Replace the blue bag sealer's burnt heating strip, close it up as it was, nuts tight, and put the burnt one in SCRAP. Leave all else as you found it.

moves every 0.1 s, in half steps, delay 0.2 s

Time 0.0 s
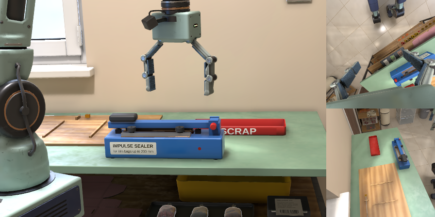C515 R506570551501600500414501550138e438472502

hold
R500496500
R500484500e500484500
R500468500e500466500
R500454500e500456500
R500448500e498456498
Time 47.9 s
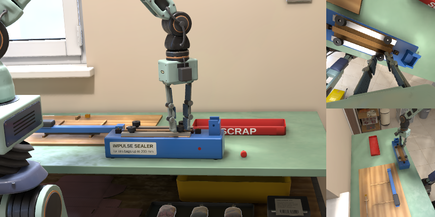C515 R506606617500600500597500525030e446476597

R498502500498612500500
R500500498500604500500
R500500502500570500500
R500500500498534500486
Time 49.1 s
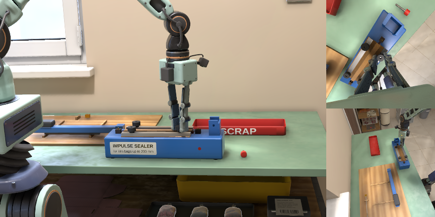C515 R506606617500600500567500426022e441479606

R500498498500454498500
R500498498502408500500
R500498498502390500500
R500498498502386500500
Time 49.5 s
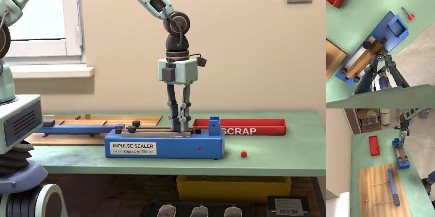C515 R506606617500600500587500451022e443477603

R500498500502386500500e522488460
R500498500502388500500
R500498498502386500500
R500498498502388500500
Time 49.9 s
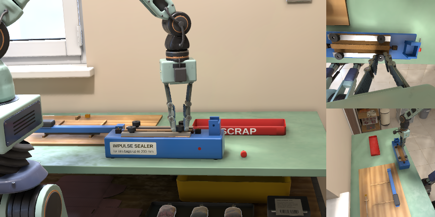C515 R506606617500600499595500533022e447475596

R500498498502386502500
R500498498502388502500
R500496498502390500500e522496456
R500496498502388500500
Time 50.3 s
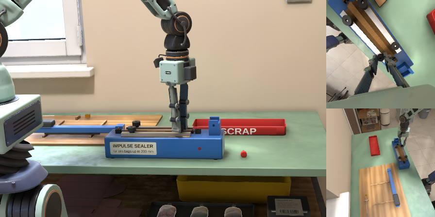C515 R506606617500600499539501592022e451475589

R500496498502388502500
R500496498502386502500
R500496498502386502500
R500496498502388502500
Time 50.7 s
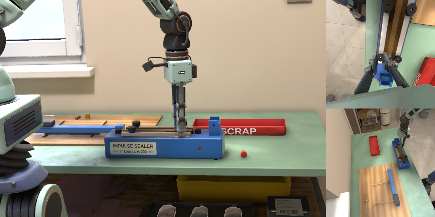C515 R506606617501600499457501590022e455475581

R500496498502388502500
R500496498502388502500
R500496498502388502500e524512455
R500496498500390502500
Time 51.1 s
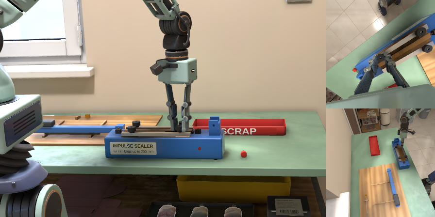C515 R506607617501600499404501528022e459476574

R500496498500388502500
R500496498500386502500
R502496498500386502500
R502496498500388502500
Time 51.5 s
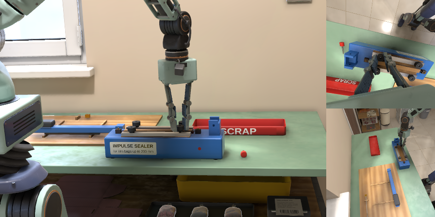C515 R506607617501600499414500448022e464479566

R502496498500388502500e522522460
R502494498500394502500
R500498498502428500500
R500500500500466500500
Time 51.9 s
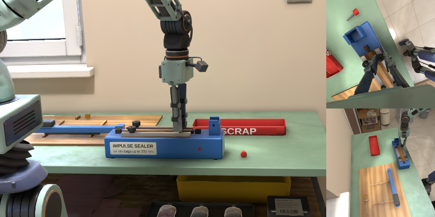C515 R506606617500600499479499402022e468483559

R500494500500490500500
R500488500
R500490498
hold
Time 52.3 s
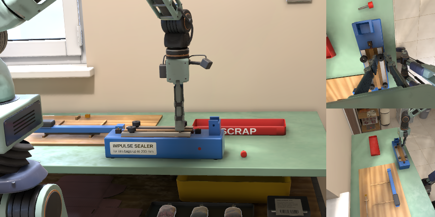C515 R506605617500600500495500400022e468483557

hold
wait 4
R500502502
hold
hold
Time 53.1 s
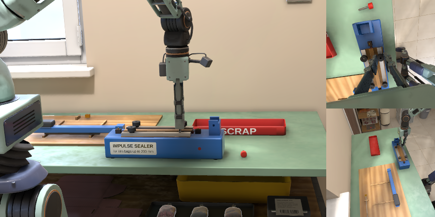C515 R506604617500600500494500400022e468483557

hold
R500482500
R500462502500506500500
R501448514500538500500
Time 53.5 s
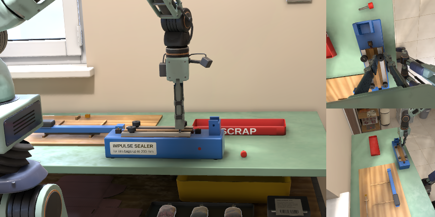C515 R506604617500600500494500400022e468483557

R503448532498574500500
R505468552498592500500e487492552
R507496568498594500500
R509520569500594500500
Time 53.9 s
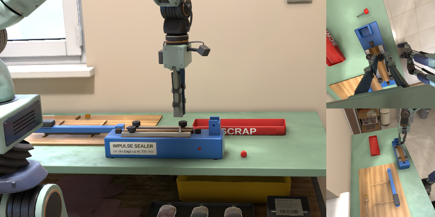C515 R507594622500600500458500409022e463478563

R509534567500594500500
R508544564500596498500
R506550558500596498500
R505556552500596498500
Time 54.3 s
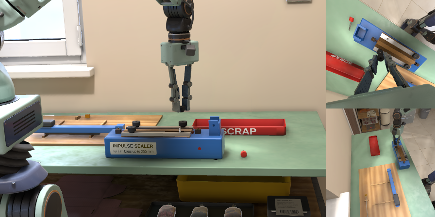C515 R509599636499600499409499458022e464484579

R506562544500596500500
R505568532500596500500e503546550
R502570522500590498500e502542542
R501556510500556498500
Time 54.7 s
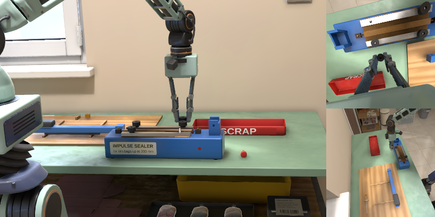C515 R510611647499600499404499528022e464494592

R500540502
R500534498
R500532498
R500522500
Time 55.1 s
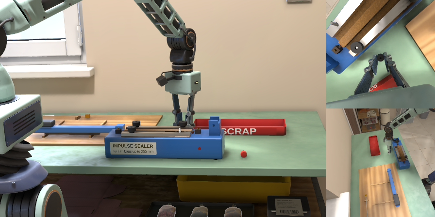C515 R510622649500600499419500558022e465500597

R500510500
R500502500
hold
hold
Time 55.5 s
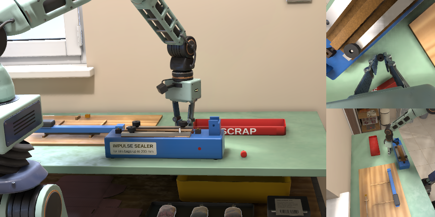C515 R510626649500600500418500558022e465502597

R500502500500500500511
hold
R500500500
hold
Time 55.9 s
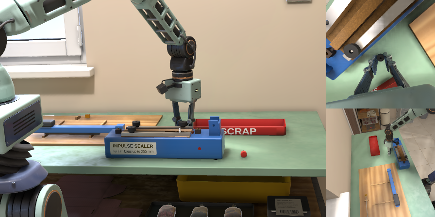C515 R510627649500600500418500558033e465502597

R500488500
R500468500
R500450500500522500500
R500442498500558500500
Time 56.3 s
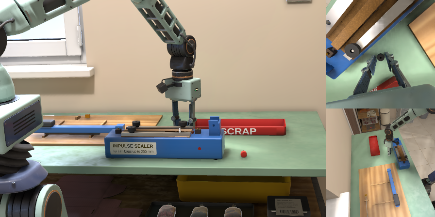C515 R510624649500600500418500558033e465500597

R500440496498584500503
R499440492498594500500
R499444486498594500500
R500442482500594500500
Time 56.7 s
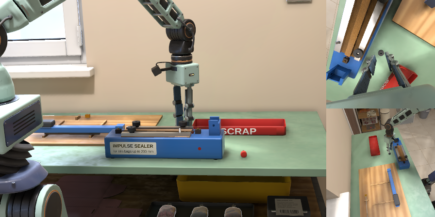C515 R510611648500600500460501592036e459490598

R498444478500594500500e473460495
R497448472498594502500
R498454464498594502500
R498464456498594500500
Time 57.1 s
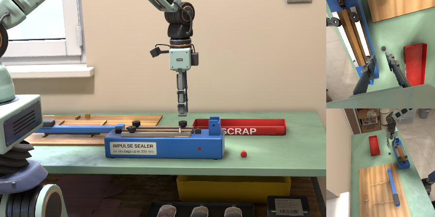C515 R510599643500600500529500596036e452481597

R498488454498594500500
R498518460498594500500
R499536472498584500500
R499540486498568500500
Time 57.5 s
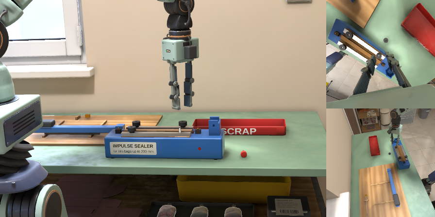C515 R509596634500600500584500554036e447476597

R500526496500542500500
R500512498500518500500
hold
hold
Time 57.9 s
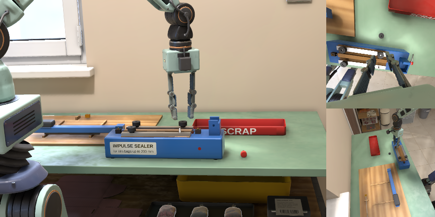C515 R509602632500600500598500522036e447479600

hold
R500504502500500500500
R500510502
R500522502
R500530500
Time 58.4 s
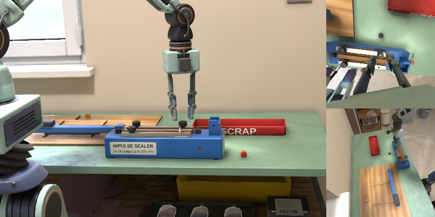C515 R509603632500600500598500522036e447479601

R498524500
R498510500500502500476
R500500500
R500500498500498500500
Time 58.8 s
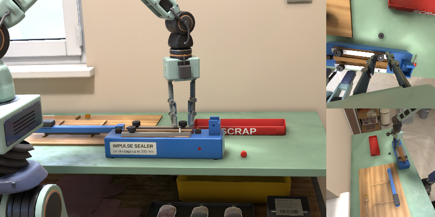C515 R509607632500600500598500521035e448481602

hold
R500500500
R500500500500500500500
hold
